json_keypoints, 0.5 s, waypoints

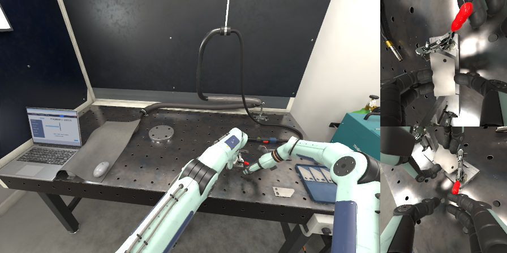R 754 -226 53, 16 57 -81, 70 -64 -31, 14, tips 0 -20 177, 15 17 178, -15 17 178. L 840 -124 45, 43 0 -90, -90 1 -43, 41, tips 0 33 160, 15 -31 161, -15 -31 160. Camera 59 11 786, 83 11 -55, 13 -99 0
{"right": {"points": [735.0, -294.3, 149.7, 742.4, -215.0, 58.4, 766.4, -236.9, 47.7], "thumb": [0.0, -19.5, 176.6], "index": [15.2, 17.3, 178.2], "middle": [-15.2, 17.2, 178.1]}, "left": {"points": [787.6, -123.9, 153.2, 811.9, -124.1, 31.7, 867.1, -124.7, 58.2], "thumb": [0.0, 32.8, 160.0], "index": [15.2, -30.9, 160.7], "middle": [-15.2, -31.0, 160.1]}}

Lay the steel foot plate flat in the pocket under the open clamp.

{"right": {"points": [734.9, -294.4, 149.7, 742.3, -215.1, 58.3, 766.3, -237.1, 47.6], "thumb": [0.0, -19.4, 176.6], "index": [15.2, 17.4, 178.1], "middle": [-15.2, 17.4, 178.1]}, "left": {"points": [794.6, -128.2, 148.3, 825.6, -128.2, 30.0, 867.8, -128.3, 50.3], "thumb": [0.0, 13.3, 150.4], "index": [15.2, -15.8, 154.6], "middle": [-15.2, -15.9, 154.0]}}
